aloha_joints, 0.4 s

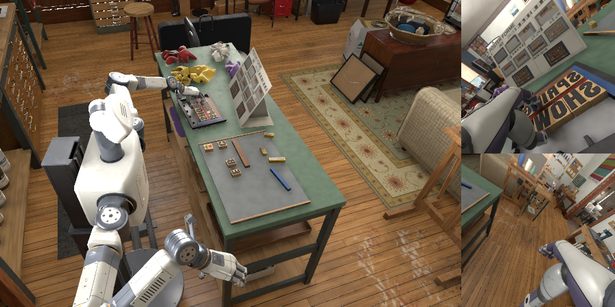R joints 85 95 -54 129 -92 83 -144, 402 -381 270, 0 0 -100, 100 0 0, 96, tips 15 -12 123, 21 106 124, 4 106 125, -13 107 122, -28 104 102. L joints 82 112 -108 76 -41 23 129, 323 782 37, 21 8 -97, -92 -32 -22, 47, tips 15 -16 125, 24 -77 126, 6 -78 126, -10 -41 62, -22 -41 55. Torso joints 661. Base. Camera 363 -862 1249, 7 71 -70, 100 -7 3
[1.435, 1.946, -1.887, 1.318, -0.708, 0.396, 2.260, 0.49, 0.015, -0.016, 0.125, 0.024, -0.077, 0.126, 0.006, -0.078, 0.126, -0.010, -0.041, 0.062, -0.022, -0.041, 0.055, 1.477, 1.654, -0.944, 2.256, -1.598, 1.449, -2.519, 1.00, 0.015, -0.012, 0.123, 0.021, 0.106, 0.124, 0.004, 0.106, 0.125, -0.013, 0.107, 0.122, -0.028, 0.104, 0.102, 0.661, 0.000, 0.000, 0.000]

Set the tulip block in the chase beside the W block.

[1.021, 1.951, -1.444, 1.421, -1.038, 0.603, 2.723, 0.52, 0.015, -0.014, 0.125, 0.024, -0.080, 0.126, 0.006, -0.080, 0.126, -0.010, -0.040, 0.066, -0.021, -0.039, 0.059, 1.477, 1.656, -0.943, 2.257, -1.596, 1.449, -2.520, 1.00, 0.015, -0.012, 0.123, 0.021, 0.106, 0.124, 0.004, 0.106, 0.125, -0.013, 0.107, 0.122, -0.028, 0.104, 0.102, 0.660, 0.000, 0.000, 0.000]
